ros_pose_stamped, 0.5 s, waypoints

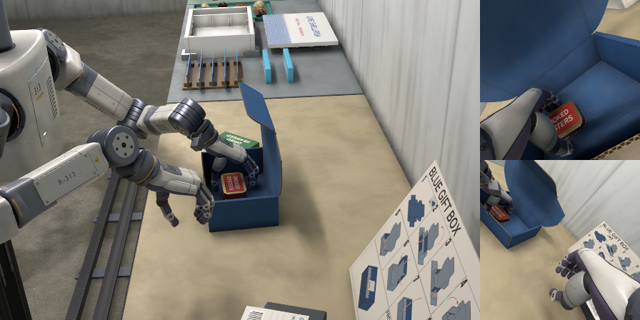R 447 -270 172, 8 3 -100, 94 34 9, 32, tips 15 23 124, 21 71 125, 4 71 125, -12 71 121, -27 73 109. L 535 96 19, 0 0 -100, -100 -9 0, 76, tips 15 -1 124, 21 -92 125, 4 -92 126, -12 -92 122, -28 -94 108. Base. Camera 565 -1289 843, -1 88 -48, 100 -2 -4
right_pose: {position: {x: 0.4473, y: -0.2702, z: 0.1724}, orientation: {x: 0.573, y: 0.819, z: 0.037, w: 0.024}}
right_gripper: {position: 0.0323}
right_thumb: {thumb_x: 0.0149, thumb_y: 0.0233, thumb_z: 0.1241}
right_index: {index_x: 0.0212, index_y: 0.0705, index_z: 0.1254}
right_middle: {middle_x: 0.0040, middle_y: 0.0707, middle_z: 0.1253}
right_ring: {ring_x: -0.0124, ring_y: 0.0712, ring_z: 0.1214}
right_little: {little_x: -0.0272, little_y: 0.0734, little_z: 0.1092}
left_pose: {position: {x: 0.5349, y: 0.0964, z: 0.0192}, orientation: {x: 0.737, y: -0.676, z: 0.001, w: 0.003}}
left_gripper: {position: 0.0756}
left_thumb: {thumb_x: 0.0150, thumb_y: -0.0012, thumb_z: 0.1245}
left_index: {index_x: 0.0211, index_y: -0.0919, index_z: 0.1254}
left_middle: {middle_x: 0.0037, middle_y: -0.0916, middle_z: 0.1256}
left_ring: {ring_x: -0.0124, ring_y: -0.0924, ring_z: 0.1218}
left_little: {little_x: -0.0276, little_y: -0.0935, little_z: 0.1077}
base: {forward: 0.0000, left: 0.0000, turn_left: 0.000}

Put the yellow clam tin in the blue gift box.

right_pose: {position: {x: 0.4474, y: -0.2702, z: 0.1727}, orientation: {x: 0.573, y: 0.819, z: 0.037, w: 0.024}}
right_gripper: {position: 0.0321}
right_thumb: {thumb_x: 0.0153, thumb_y: 0.0238, thumb_z: 0.1241}
right_middle: {middle_x: 0.0040, middle_y: 0.0702, middle_z: 0.1251}
right_ring: {ring_x: -0.0123, ring_y: 0.0706, ring_z: 0.1213}
right_little: {little_x: -0.0271, little_y: 0.0729, little_z: 0.1092}
left_pose: {position: {x: 0.5351, y: 0.0965, z: 0.0584}, orientation: {x: 0.737, y: -0.676, z: 0.001, w: 0.001}}
left_thumb: {thumb_x: 0.0150, thumb_y: -0.0002, thumb_z: 0.1245}
left_index: {index_x: 0.0211, index_y: -0.0934, index_z: 0.1254}
left_middle: {middle_x: 0.0038, middle_y: -0.0932, middle_z: 0.1257}
left_ring: {ring_x: -0.0123, ring_y: -0.0930, ring_z: 0.1217}
left_little: {little_x: -0.0275, little_y: -0.0940, little_z: 0.1072}
